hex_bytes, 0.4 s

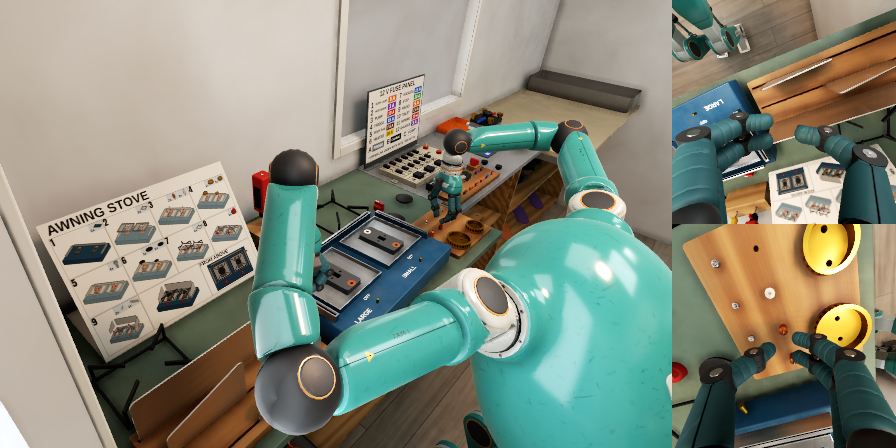R 348 684 1104, 0 100 0, 55 0 -84, 17, tips 0 -18 145, 12 17 147, -12 16 147. L -47 528 572, 0 100 0, -90 0 -43, 20, tips 0 19 129, 12 -18 131, -12 -18 131. Base. Camera 752, 3 55 83, 100 -5 0

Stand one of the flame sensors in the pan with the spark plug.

83E8099848017FF7E3DC2800800800800800800800800800800800800800800800D65800800800800800800800800800800800800
